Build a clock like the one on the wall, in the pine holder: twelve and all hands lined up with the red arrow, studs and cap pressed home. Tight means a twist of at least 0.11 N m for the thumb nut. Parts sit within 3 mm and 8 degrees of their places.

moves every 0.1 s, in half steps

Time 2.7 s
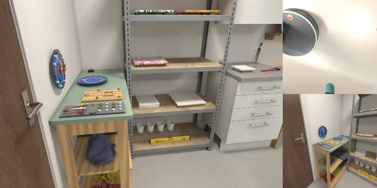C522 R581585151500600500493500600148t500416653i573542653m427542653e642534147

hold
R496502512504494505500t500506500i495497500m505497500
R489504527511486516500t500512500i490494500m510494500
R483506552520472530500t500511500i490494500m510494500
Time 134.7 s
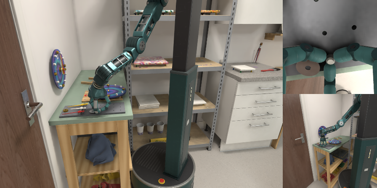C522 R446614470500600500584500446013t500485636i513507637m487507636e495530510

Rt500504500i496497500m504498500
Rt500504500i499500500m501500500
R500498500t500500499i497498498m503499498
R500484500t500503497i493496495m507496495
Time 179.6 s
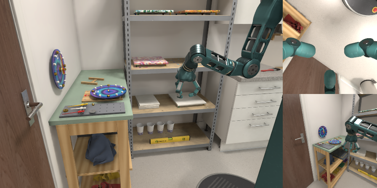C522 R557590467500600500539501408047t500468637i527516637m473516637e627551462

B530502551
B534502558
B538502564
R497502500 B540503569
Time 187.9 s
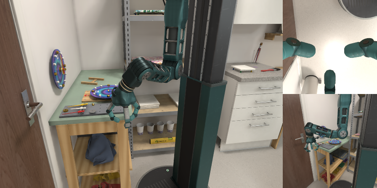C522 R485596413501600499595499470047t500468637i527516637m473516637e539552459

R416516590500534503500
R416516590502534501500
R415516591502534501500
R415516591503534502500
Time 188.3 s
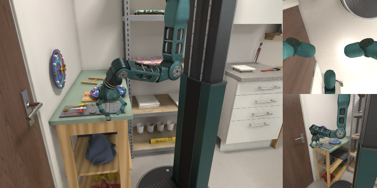C522 R467600433501600499584499446047t500468637i527516637m473516637e538552458

R415514591503534502500
R415514591502532501500
R416516590502532501500
R419516587502532501500
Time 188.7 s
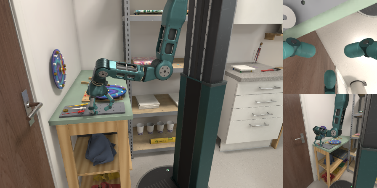C522 R449604452501600499568499427047t500468637i527516637m473516637e526551456

R423512582502532501500
R440508562503524502500
R460506540503514502500
R481502518502506501500
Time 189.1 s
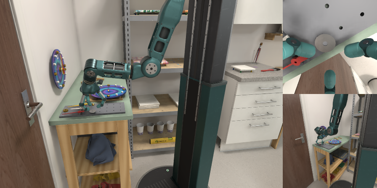C522 R438606464500600499557499418047t500468637i527516637m473516637e514548457

hold
R500498500
hold
R500502500
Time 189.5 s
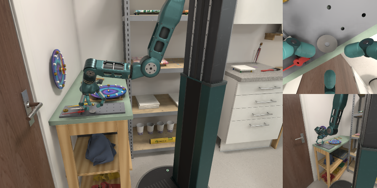C522 R437605465500600500556500417047t500468637i527516637m473516637e513548457

R498510503
R500518507500502500500
R498520509
R501520508502502501500
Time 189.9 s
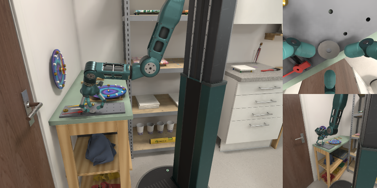C522 R437609466500600500555500417047t500468637i527516637m473516637e512548457

R499512504
hold
hold
hold
R500508500t500504500i496497500m504497500
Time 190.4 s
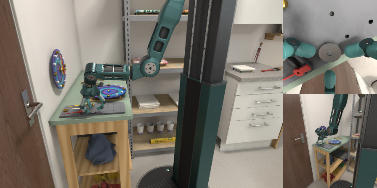C522 R437610467500600501555501416047t500468637i527516637m473516637e512548457

R502516501
R500516500i496497500m504497500
R500510500t500505500i496497500m504497500
R500504500t500505500i496497500m504497500
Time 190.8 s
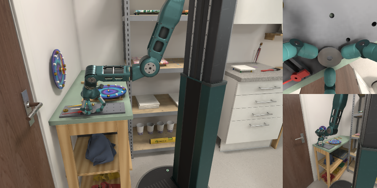C522 R437613467500600500555501416038t500472637i523513637m477513637e512548457

R500502500i496497500m504497500
Rt500503500i495497500m504497500
Rt500499499i499499499m501499499
Rt500501498i496498497m504498497
Rt500504497i494497496m506497496
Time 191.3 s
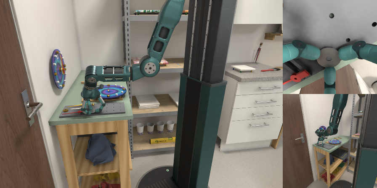C522 R437613467499600501555501416029t500475636i519511636m481511636e512548457

Rt500503499i497498498m503498498
R500498500t500502499
R502484501i499499500m501499500
R501466508498502499500
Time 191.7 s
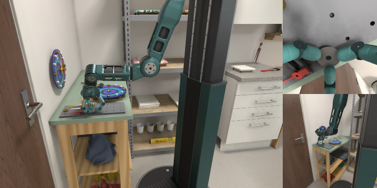C522 R437611467500600500555501416026t500477635i518510635m483510635e512548457

R506462542498512499500
R511466581500522500500
R516472608500528500500
R517476619500530500500
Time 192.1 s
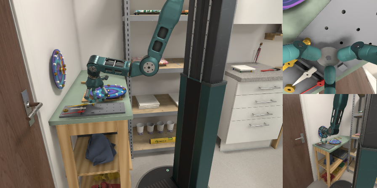C522 R440604486500600500540500408026t500477635i518510635m483510635e513548461

R518478622501530498500
R517480619501532498500
R517480619503532500500i499498499m501498499
R517480619503530500500i499498499m501498499
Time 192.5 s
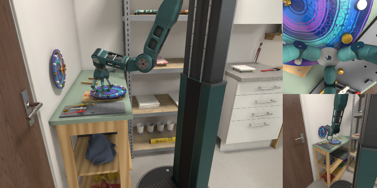C522 R444599512500600500517500401026t500477635i518510635m483510635e509546470

R516478618500530500500i500498499m501498499
R514482607500528500500i500498499m501498499
R511500568503518500500i500498499m500498499
R506516532503508500500i500498499m500498499
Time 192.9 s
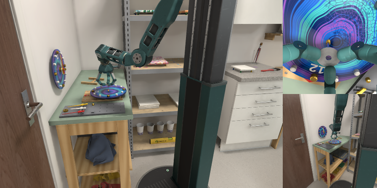C522 R447598531500600500500500400026t500477635i518510635m483510635e504541480

R501514508i500498499m500498499
R500504500i500498499m500498499
Ri500498499m500498499
Ri500498500m500498500
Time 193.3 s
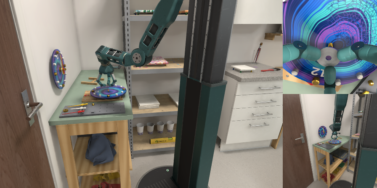C522 R447599532500600500499500400026t500477635i518510635m483510635e503541481

Ri500498500m500498500
R502506497500502500500i500498500m500498500
R502512494i500498499m500498499
R502518494i500498499m500498499
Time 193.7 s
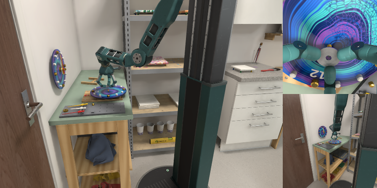C522 R447600532500600500498500400026t500477635i518510635m483510635e504541480

R501520498i500498499m500497499
R502522501i500498499m500497499
R500520500i500498500m500497500
R500516500i500498500m500497500
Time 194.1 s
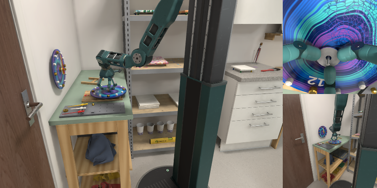C522 R447605531500600500498500400026t500477635i518510635m483510635e504541480

R500514500i500498500m500497500
R500512500i500498500m500497499
R500510500i500498500m500497499
Ri500498499m500497499
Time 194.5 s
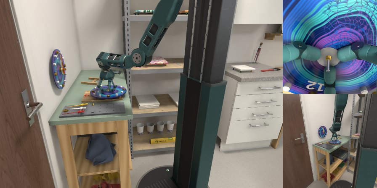C522 R447608531500600500498500400026t500477635i518510636m483510635e503541481

Ri500498499m500497499
Ri500498499m500497499
Ri500498500m500497499
Ri500498499m500498499
Ri500499500m500499500
Rt500499500i501500500m499500500
Rt500498500i501501500m499501500
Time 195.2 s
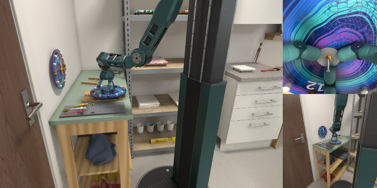C522 R447608531500600500498500400026t500477635i518510635m482510635e503541481

Rt500497500i502501500m498501500
Rt500497500i503502500m497502500
Ri503502500m497502500
Ri503502500m496502500
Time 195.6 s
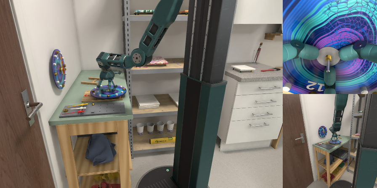C522 R447608531500600500498500400033t500473635i521512635m480512635e503541481

Rt500500501i503501501m497502501
Rt500500501
hold
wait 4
R500494500
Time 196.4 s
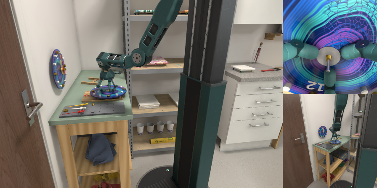C522 R447608531500600500498500400037t500473636i523513636m477513636e503541481

R500484500
R500472500
R496464495500498500500
R481462473500494500500
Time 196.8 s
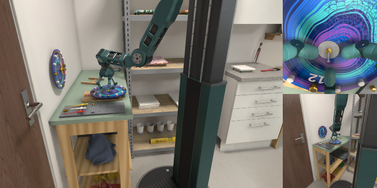C522 R447602531500600500499500400037t500473636i523513636m477513636e504542480

R460468447500488500500
R440480427502482501500
R430492414500480503500
R428498407500480503500
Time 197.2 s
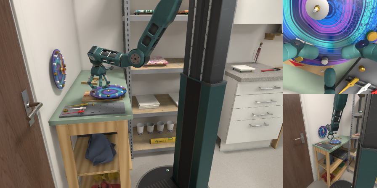C522 R435598516499600501511501401037t500473636i523513636m477513636e499541475

R426498406502478504500
R426498406502478504500
R426498406500478503500
R428498407500478503500
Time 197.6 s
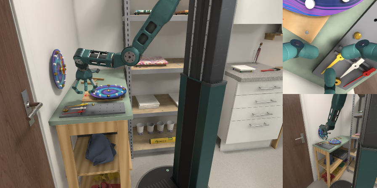C522 R421597498497600502525503403037t500473636i523513636m477513636e490536467

R428498407500480503500
R429496411500480503500
R435496417502480504500
R452498438500486503500
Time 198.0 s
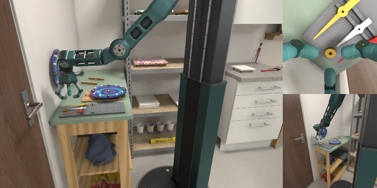C522 R403597476494600503542505409037t500473636i523513636m477513636e478527459

R470498460499492502500
R485498481499496502500
hold
hold
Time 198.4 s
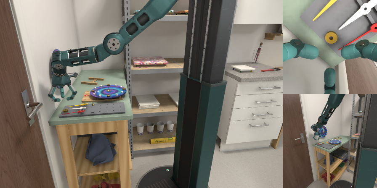C522 R399597470494600502546505411037t500473636i523513636m477513636e474522456

hold
hold
R500506500
R500518500e500518500
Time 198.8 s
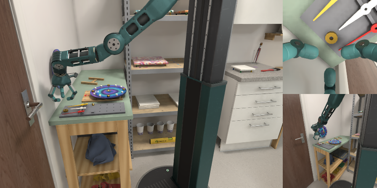C522 R399597470494600502545505411037t500473636i523513636m477513636e474522456

R500534500e503538500
R502546501e500544500
R500546500e497538500
R498542499e498538499
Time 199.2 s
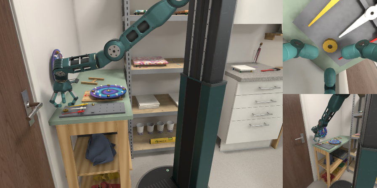C522 R399606470494600502545505411037t500473636i523513636m477513636e474530456

R498530499e503544500
R500512500
hold
hold
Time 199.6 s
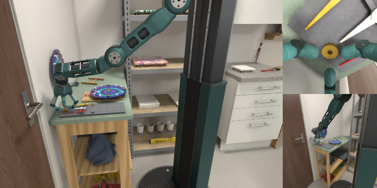C522 R399610470493600502545505411037t500473636i523513636m477513636e474536456

hold
hold
R500512503t500504500i498499500m502499500
R500520503503498500500t500506500i496498500m504498500
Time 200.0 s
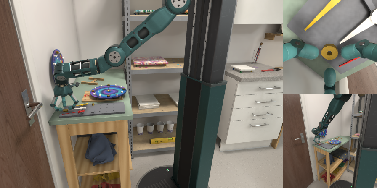C522 R399611470493600502545505411036t500474636i523513636m477513636e474535456

R500518503
R500510500500500500500t500504500i496498500m504498500
R500506500i496498500m504498500
Rt500503500i496498500m504498500
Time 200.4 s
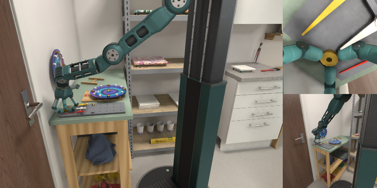C522 R399614471494600503546505411026t500480636i518511636m482511636e472533456

Rt500503500i496498500m504498500
Rt500499500i496498500m501500500
Rt500500499i497498498m503498498
Rt500503497i494497496m506496496
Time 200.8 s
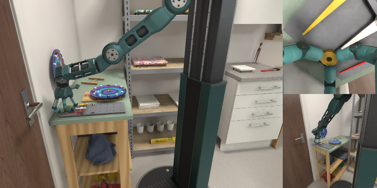C522 R399614471494600503546505411022t500480637i516509637m483510637e472532456

hold
R500498500
R502482501
R505466506
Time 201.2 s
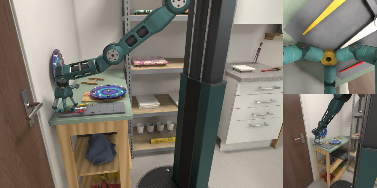C522 R399612471494600503546506411021t500480636i516509636m484509636e473534456

R522464527500496500500
R540468550500494500500
R557474571500492500500
R567478587500490500500t500504498i494496496m506496496
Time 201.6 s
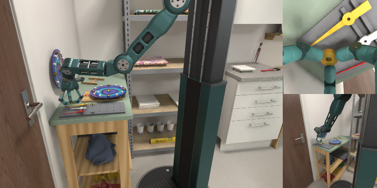C522 R407605481493600503549506413021t500480636i516509636m484509636e485546461

R574480594500488500500t500505497i493496494m507495495
R574478594500488500500i493495494m507495495
R574478594500490500500m507495495
R574480594500490500500t500504498i494496496m506495496
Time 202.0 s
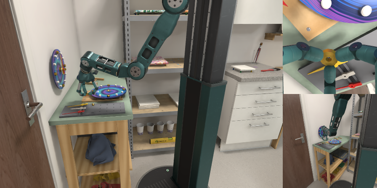C522 R423600502493600502557506418021t500480636i516509636m484509636e500555470

R574480594500488500500t500503499i496497497m505496497
R574478594501488498500i496497497m505496497
R572480593501490498500i496496496m504496496
R569482588500490500500i496496496m504496496
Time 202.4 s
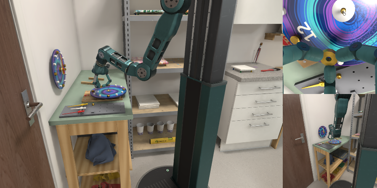C522 R440596522493600501563505423021t500480636i516509636m484509636e510558476

R552494567500492500500i496496496m504496496
R528512536501496498500i496496497m504496497
R509518512i496496497m504496497
Ri496496497m504496497
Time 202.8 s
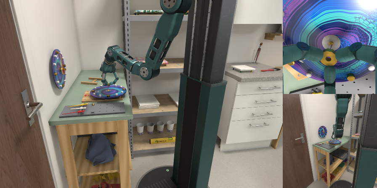C522 R447597532493600501566505425021t500480636i516509636m484509636e513559480

Ri496496497m504496497
Ri496496497m504496497
Ri496496497m504496497
R503504500502500501500t500504498i496496497m504496498
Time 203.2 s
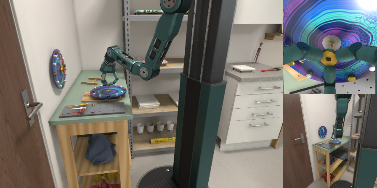C522 R447597532493600501566505425021t500480636i516509636m484509636e513559479

R504512501503500500500i496496497m504496498
R503520500503500500500i496496497m504496497
R501524498i496496497m504496497
R501524498i496496497m504496497
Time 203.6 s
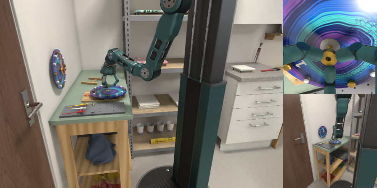C522 R448601532493600503566506425021t500480636i516509636m484509636e514560478

R500520500i496496497m504496497
R500518500t500504497i496496497m504496497
R500514500i496496497m504496497
R500510500i496496497m504496497
